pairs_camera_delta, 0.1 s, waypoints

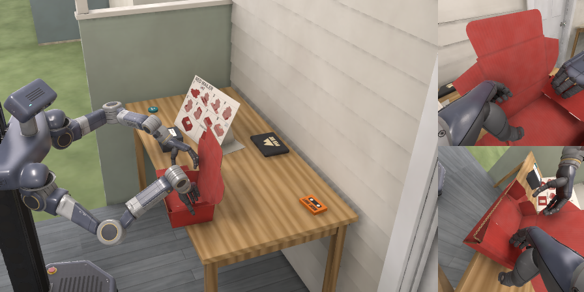R -111 246 1930, 36 83 42, -15 -39 91, 66, tips 15 6 124, 21 87 125, 4 87 125, -12 88 121, -28 90 109. L -147 94 2081, 16 98 11, -99 16 2, 70, tips 15 -4 124, 21 -89 126, 4 -89 125, -13 -90 122, -28 -91 109. Base. Camera 2085, 0 -85 -52

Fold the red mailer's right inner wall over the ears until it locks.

R: position x=+0 y=+2 z=+2 rotation rx=+1.3 ry=-0.6 rz=-0.1 grip=-1 thumb thumb_x=+0 thumb_y=+0 thumb_z=+0 index index_x=+0 index_y=-1 index_z=+0 middle middle_x=+0 middle_y=+0 middle_z=+0 ring ring_x=+0 ring_y=+0 ring_z=+0 little little_x=+1 little_y=+0 little_z=+0 | L: position x=-1 y=+4 z=-4 rotation rx=+3.6 ry=+5.1 rz=+1.6 thumb thumb_x=+0 thumb_y=+0 thumb_z=+0 index index_x=+0 index_y=+0 index_z=+0 middle middle_x=+0 middle_y=+0 middle_z=+0 ring ring_x=+0 ring_y=+0 ring_z=-1 little little_x=+0 little_y=+0 little_z=+0 | base forward=+0 left=+0 turn_left=+0.0
